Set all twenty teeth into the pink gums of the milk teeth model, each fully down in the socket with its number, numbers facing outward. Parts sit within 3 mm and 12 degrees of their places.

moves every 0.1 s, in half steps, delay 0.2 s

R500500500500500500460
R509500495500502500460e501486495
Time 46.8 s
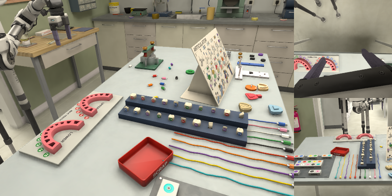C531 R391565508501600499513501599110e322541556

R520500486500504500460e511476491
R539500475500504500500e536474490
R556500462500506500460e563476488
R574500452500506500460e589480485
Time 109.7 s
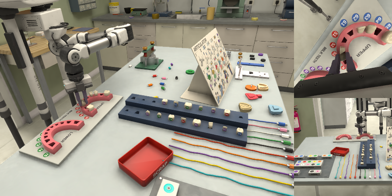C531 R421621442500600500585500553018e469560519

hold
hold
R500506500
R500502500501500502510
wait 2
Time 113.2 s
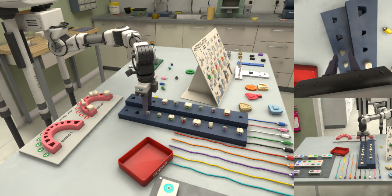C531 R497616422500600500539500592031e468561508

R500512500
R502524499
R502534499
R500532500
R498526501
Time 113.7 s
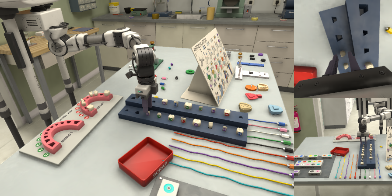C531 R497620422500600500539500592031e469563508

R500518500
hold
hold
R500500500
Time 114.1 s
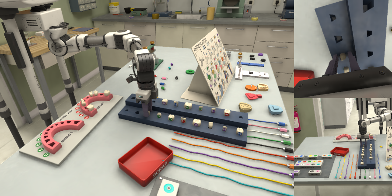C531 R497624422500600500539500592031e469566508

R500500500500500500469
hold
hold
hold
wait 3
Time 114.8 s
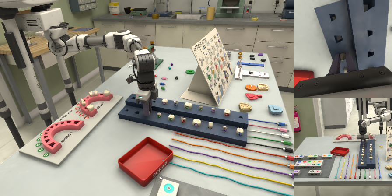C531 R497624422500600500539500592016e469566508

hold
R500486500
R499466498500502500500
R495440499500510500500e496464498
R487424498500520500500e495454499
R463420496500530500500
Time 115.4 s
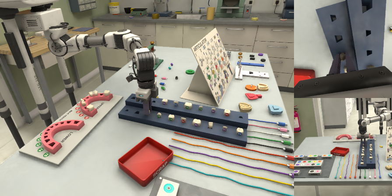C531 R497620422500600500540500592016e469562508

R435428492501536502500
R410452489501538502500
R396476485501538502500e497484499
R390492484500538500500e498490497
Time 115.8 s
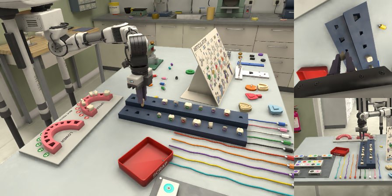C531 R487604421501600500559500581016e468555508

R388498483500538500500e497494488
R388502483499538503500e497500483
R388500483499538503500e496500477
R389500485501538502500e494500471
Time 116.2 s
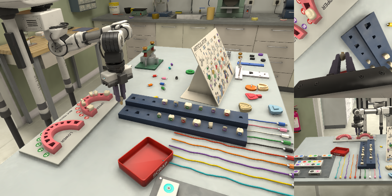C531 R464603418501600500579499562016e467554507

R388500483500538500500e492498463
R389500485500538500500e491498461
R389500485501540502500e488498452
R389504485501540502500e485502446
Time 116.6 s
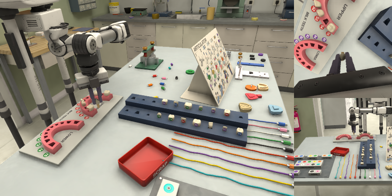C531 R441603414501600500592499538016e465553500

R390512484500538500500e482506443
R403520485500538500500e483510447
R420526487501538502500e484512454
R444526491501538502500
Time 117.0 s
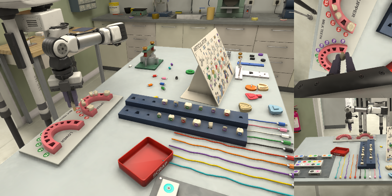C531 R418604411501600500599499511016e462554488

R465520495498542501500
R483512499500564500500
R495506499501586502500e501518495
R499502498501600502500
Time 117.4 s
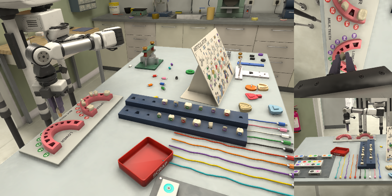C531 R407609410500600500598500481016e460558483

R500500500500602500500
R500500500500602500500e502516499
R500498500502596499500
R501500502502562499500
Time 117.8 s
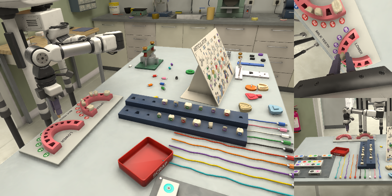C531 R407609410500600500562500422016e461561482

R500500500500526500500
hold
hold
R502512499
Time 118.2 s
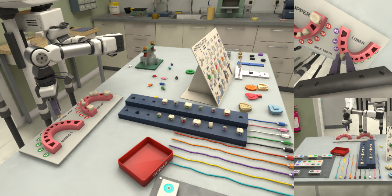C531 R407609410500600500529500404016e461563482

R504526500
R504532500e501508502
R502530499
R500526500
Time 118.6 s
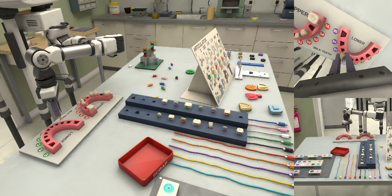C531 R408613410500600500530500404016e461564482

R500524500
R500524500
R500524500
R500524500
